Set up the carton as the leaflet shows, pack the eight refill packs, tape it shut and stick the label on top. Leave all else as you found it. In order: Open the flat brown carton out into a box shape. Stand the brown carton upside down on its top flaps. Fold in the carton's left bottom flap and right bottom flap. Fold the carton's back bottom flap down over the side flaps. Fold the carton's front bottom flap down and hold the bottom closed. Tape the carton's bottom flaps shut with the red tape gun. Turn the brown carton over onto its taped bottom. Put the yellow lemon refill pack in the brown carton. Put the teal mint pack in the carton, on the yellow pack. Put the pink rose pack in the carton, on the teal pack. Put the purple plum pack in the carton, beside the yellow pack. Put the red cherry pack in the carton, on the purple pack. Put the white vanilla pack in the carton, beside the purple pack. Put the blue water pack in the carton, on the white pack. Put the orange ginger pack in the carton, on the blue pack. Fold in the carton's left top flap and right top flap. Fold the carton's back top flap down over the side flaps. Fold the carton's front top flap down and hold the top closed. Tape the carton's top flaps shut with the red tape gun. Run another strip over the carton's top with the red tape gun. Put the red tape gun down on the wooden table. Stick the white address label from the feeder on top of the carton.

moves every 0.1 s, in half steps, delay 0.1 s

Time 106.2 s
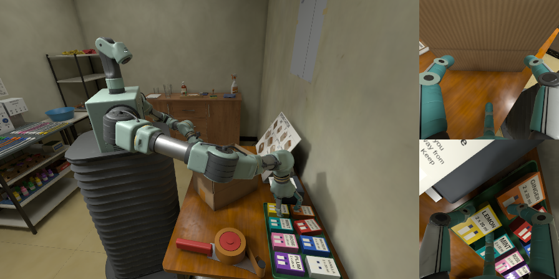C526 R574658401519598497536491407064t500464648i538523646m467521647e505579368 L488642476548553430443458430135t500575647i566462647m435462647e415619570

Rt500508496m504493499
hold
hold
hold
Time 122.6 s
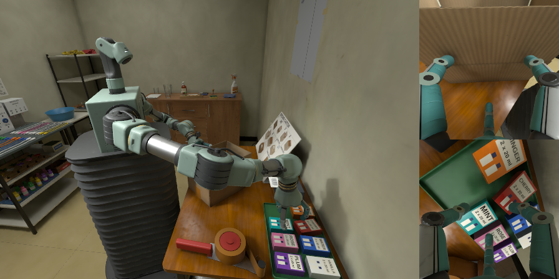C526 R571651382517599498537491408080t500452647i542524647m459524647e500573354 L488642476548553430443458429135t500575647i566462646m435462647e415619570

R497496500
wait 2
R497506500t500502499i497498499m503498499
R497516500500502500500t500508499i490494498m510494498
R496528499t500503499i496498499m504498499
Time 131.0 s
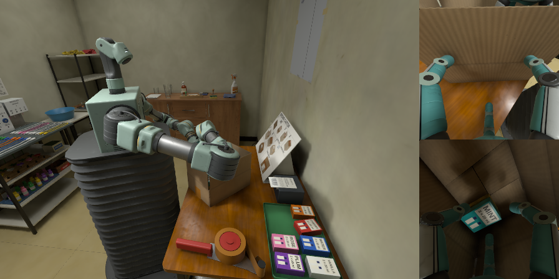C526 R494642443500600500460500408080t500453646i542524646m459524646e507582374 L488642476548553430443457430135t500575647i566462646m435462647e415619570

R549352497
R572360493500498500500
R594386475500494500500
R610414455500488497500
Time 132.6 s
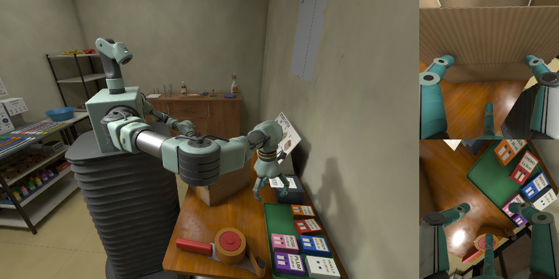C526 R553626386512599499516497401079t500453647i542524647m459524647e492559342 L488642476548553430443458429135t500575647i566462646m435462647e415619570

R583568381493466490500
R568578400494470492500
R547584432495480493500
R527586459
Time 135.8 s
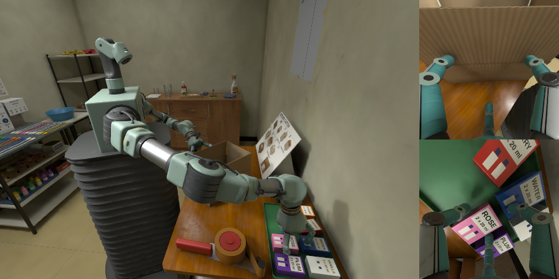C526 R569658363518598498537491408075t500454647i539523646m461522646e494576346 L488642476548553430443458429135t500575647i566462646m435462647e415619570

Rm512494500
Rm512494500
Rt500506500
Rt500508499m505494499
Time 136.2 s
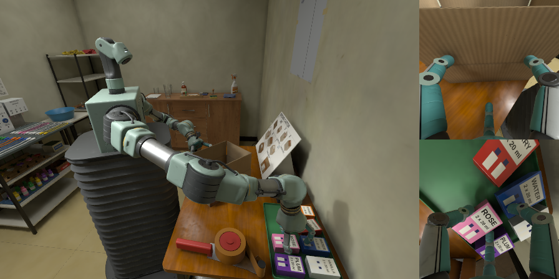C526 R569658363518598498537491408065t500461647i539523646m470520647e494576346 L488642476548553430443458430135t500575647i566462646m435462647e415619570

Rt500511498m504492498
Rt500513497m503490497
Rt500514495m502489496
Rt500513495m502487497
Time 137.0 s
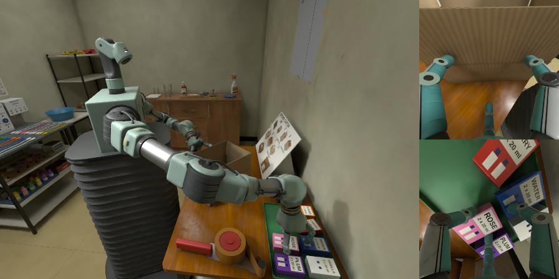C526 R569658363518598498537491408064t500467645i539523646m463520647e494576346 L488642476548553430443458430135t500575647i566462646m435462647e415619570

R496478502
R492452506
R485424519500502500500t500494502
R469400539500504500500t500491503
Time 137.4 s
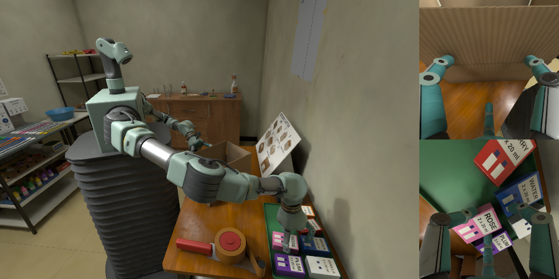C526 R568655363517598498537491408065t500467645i540523647m461519647e494575345 L488642476548553430443458429135t500575647i566462646m435462647e415619570

R451386564501508501500t500490503m509490498
R437380586503516503500t500497502m506495499
R427378602506524505500t500507499
R421376609506532508500t500517496m504498499
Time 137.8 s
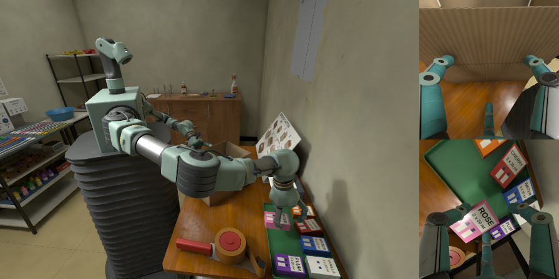C526 R561638373517599498532492406069t500454649i540523647m467512646e491567340 L488642476548553430443458429135t500575647i566462646m435462647e415619571

R418376612506538508500
R415378615505540510500t500508498
R415384618505540510500t500507497m506494498
R410396624505540510500t500508497m506495499
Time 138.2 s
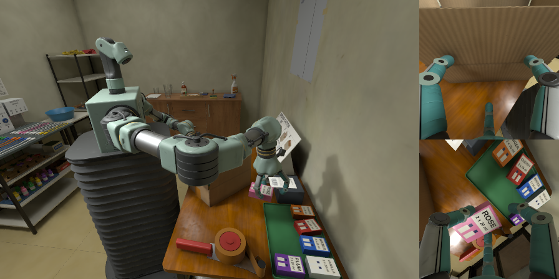C526 R549619390513599498513496401066t500463647i540523647m465517647e491558341 L488642476548553430443458429135t500575647i566462646m435462647e415619570

R407408629505540510500t500510497
R400426634505540510500t500510497m506495499
R395442637505540510500t500510498m506495499
R386462634505540510500
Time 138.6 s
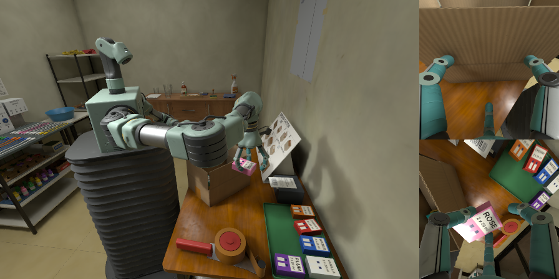C526 R535605410508600498492499400065t500466646i540523647m465520647e496551348 L488642476548553430443458429135t500575647i566462646m435462647e415619570

R377480629505540510500
R371498621503538508500
R368510612503534508500
R380514596502528507500
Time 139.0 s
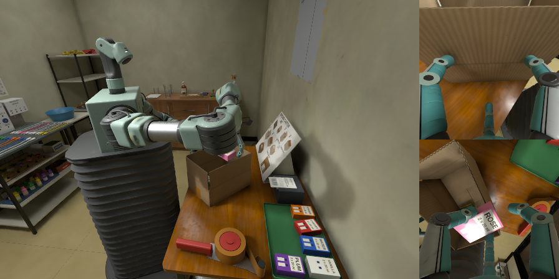C526 R516602431503600499471500404065t500467646i540523647m465522648e503550360 L488642476548553430443458430135t500575647i566462646m435462647e415619570

R400514579503520506500
R434508551502512504500
R464504527
hold
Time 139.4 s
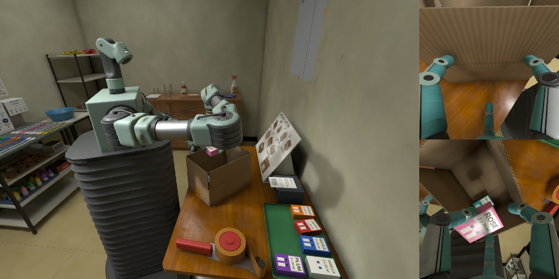C526 R501605443501600499461500408065t500467646i540523647m464522648e509554373 L488642476548553430443457430135t500575647i566462646m435462647e415619570

hold
hold
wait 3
R500498497
hold
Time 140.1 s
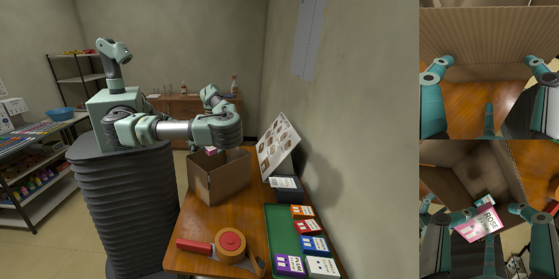C526 R500605444500600500460500408065t500467646i540523647m464522648e509555375 L488642476548553430443457430135t500575647i566462646m435462647e415619570

hold
hold
hold
R496522499e501524501
R494550497e501544499 Le503498500
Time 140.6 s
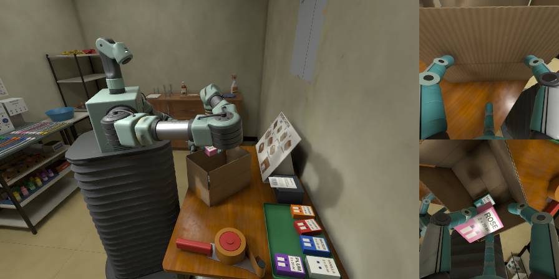C526 R500605443500600500460500408065t500467646i540523647m464522648e509555375 L488642476548553430443457430135t500575647i566462646m435462647e415619570

R491588495
R490614493
R483628492
R477630492
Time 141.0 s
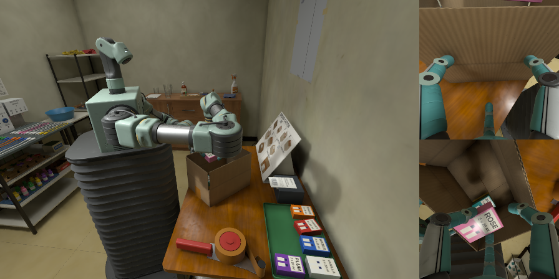C526 R500616443500600500460499408065t500467646i540523647m464522648e509563374 L488642476548553430443457430135t500575647i566462646m435462647e415619571

R472616495
R469600498
R472578501
R479560502
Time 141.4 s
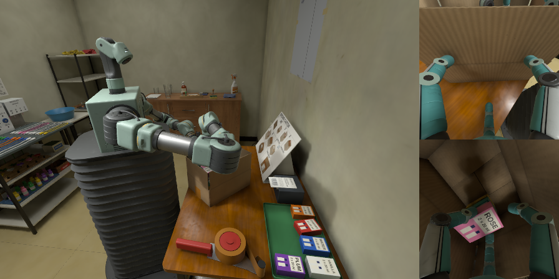C526 R496636442500600500460499408065t500467646i540523647m464522648e508576373 L488642476548553430443458430135t500575647i566462646m435462647e415619571

R486540503
R490526505
R494514503
R496506502
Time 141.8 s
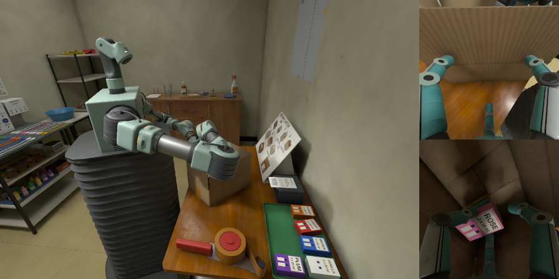C526 R494644443500600500460500408064t500467646i540523647m465522647e507582374 L488642476548553430443458430135t500575647i566462646m435462647e415619571

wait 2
Rt500497501m504494499
R496498499t500499500m501498500
Ri501500500m499501500
R497494500t500500499i502501500m498502500
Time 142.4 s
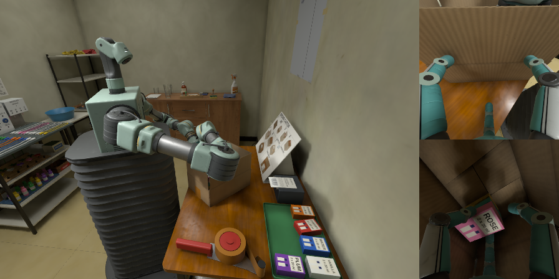C526 R493645443500600500460500408066t500465646i540523647m466522647e507582374 L488642476548553430443458430135t500575647i566462646m435462647e415619571

Rt500498500i504502500m497502500
R499490499t500497500i505503500m496502500
R499478499t500489501m494502500
R501460499i501501500m496500500
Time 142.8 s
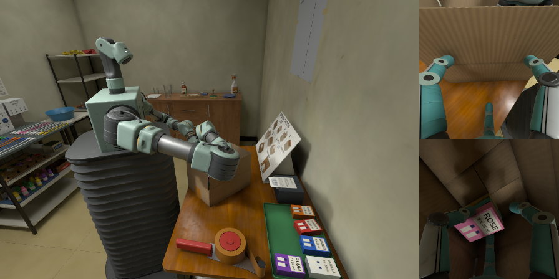C526 R493644443500600500460500408073t500463646i544525647m462524647e507582374 L488642476548553430443457430135t500575647i566462646m435462647e415619571

R506430497i498499499
R514404497t500497500i496498500
R534378496
R555366494i498499500
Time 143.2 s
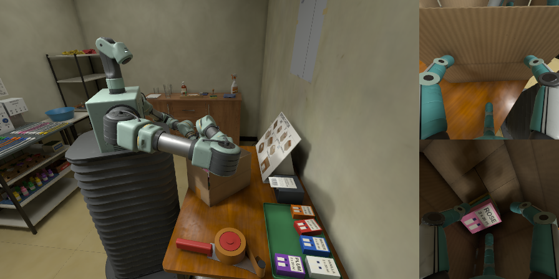C526 R494636443500600500461500408080t500454647i543525647m459524647e508576374 L488642476548553430443457430135t500575647i566462646m435462647e415619571

R581372483500504500500
R599392464500510497500
R606426430500522494500
R607456397500536492500
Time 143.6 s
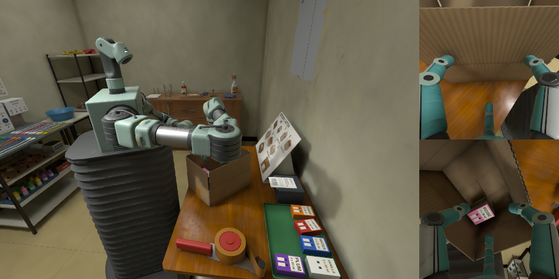C526 R505616441500600500459500409079t500453647i541524647m459524647e508562371 L488642476548553430443457430135t500575647i566462646m435462647e415619571

R598484368500548489500e452498393
R592500351501556487500e442512386
R586516343501562484500e436522389
R585530341501564484500e434522398
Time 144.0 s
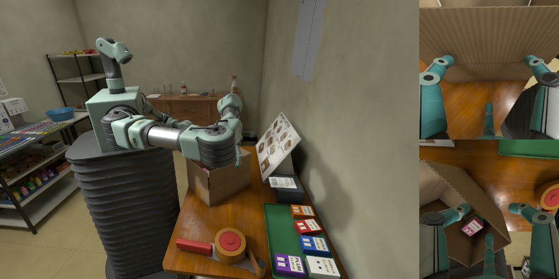C526 R522611423505600500440503420079t500453647i541524647m459524647e501559355 L488642476548553430443457430135t500575647i566462646m435462647e415619571

R583540343504566484500
R583546343504564484500
R583548343505564483500
R583550343505564483500
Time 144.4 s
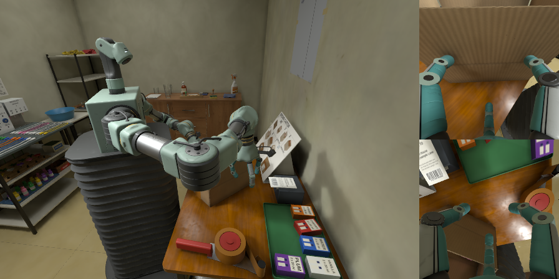C526 R536617398512599498416510446079t500453647i541524647m459524647e491563340 L488642476548553430443458430135t500575647i566462646m435462647e415619571

R582550344508564483500
R583550345508564483500
R583550345511562483500
R581552348511560483500
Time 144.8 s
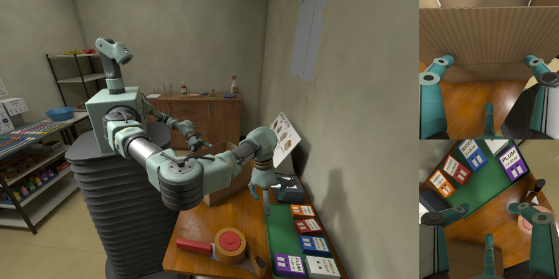C526 R549626373520598497404518478079t500453647i541524647m459524647e482567331 L488642476548553430443458429135t500575647i566462646m435462647e415619571

R573560363509554484500
R561570385508544486500
R542580422507530490500
R525584452504518493500
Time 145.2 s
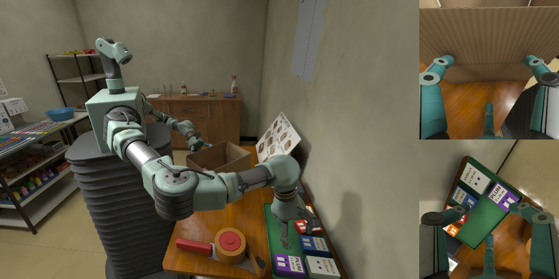C526 R562635350526596495404526509079t500453647i541524647m459524647e480571330 L488642476548553430443458429135t500575647i566462646m435462647e415619571

R511576480
R503560494
R499536501
hold
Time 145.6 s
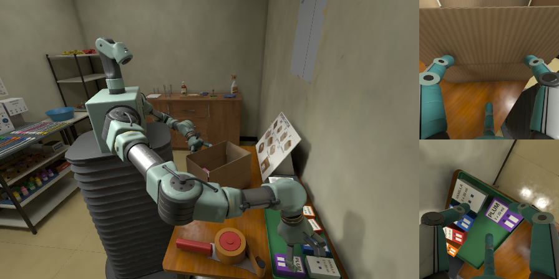C526 R565648344528596495406529518079t500453647i541524647m459524647e481577332 L488642476548553430443458429135t500575647i566462646m435462647e415619571

R497504503
hold
hold
hold
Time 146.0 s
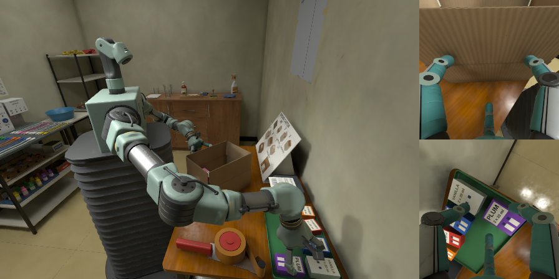C526 R565650344528596495406529518079t500453647i541524647m459524647e481578332 L488642476548553430443458429135t500575647i566462646m435462647e415619571

hold
hold
R497494503
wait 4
R497506500500496500500t500503500i497498500m503498499
R497516497500494500500t500507499i491495499m509495498
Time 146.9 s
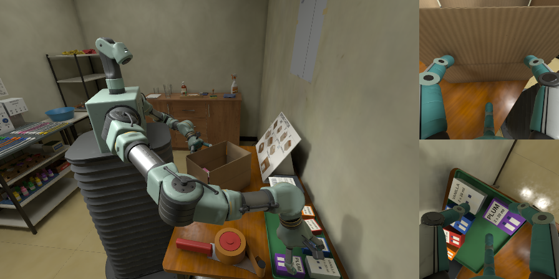C526 R565650344528596495406529517079t500453647i541524647m459524647e481578332 L488642476548553430443458429135t500575647i566462646m435462647e415619571

R497528497500492500500t500503500i496498500m504498500
R499532499t500498500i501501500m498501500
R497532500500496500500
R497526500
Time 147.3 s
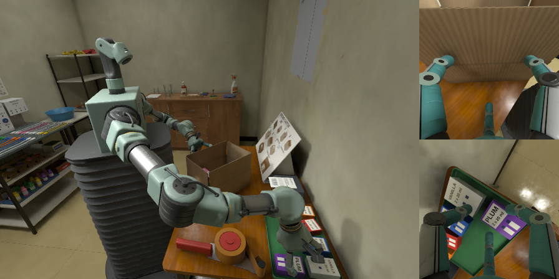C526 R565654344528596496405529514070t500456646i537521646m463521646e481580333 L488642476548553430443458429135t500575647i566462646m435462647e415619571

R496516502
hold
Ri501500500
hold
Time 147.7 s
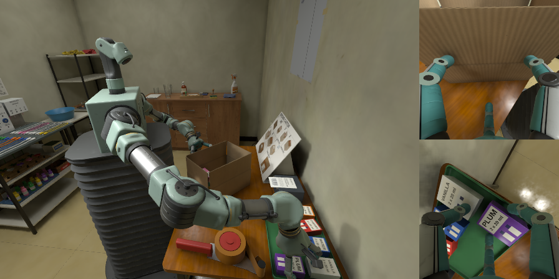C526 R565658344529596496405529513076t500454646i540523646m460523646e482582334 L488642476548553430443458429135t500575647i566462646m435462647e415619571

hold
Ri491495500m509495500
hold
hold
hold
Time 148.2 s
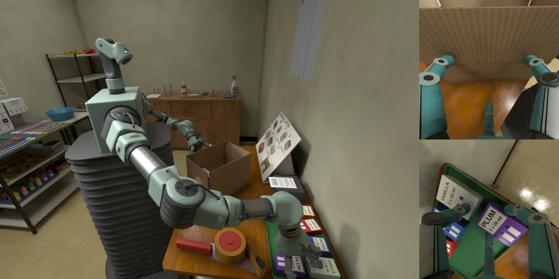C526 R565658344528596496405529513066t500454646i534519647m466519647e482582334 L488642476548553430443458429135t500575647i566462646m435462647e415619571

Ri494497500m506497500
Ri492497499m508496500
Ri490496499m511496499
Ri488497498m512496498
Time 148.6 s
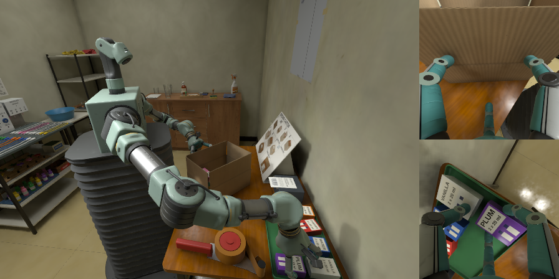C526 R565658344529596496405529513064t500454646i533517647m467517647e482582334 L488642476548553430443458429135t500575647i566462646m435462647e415619571

Ri487498497m513498497
Ri485499496m514499496
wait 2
R497484500
R497470503
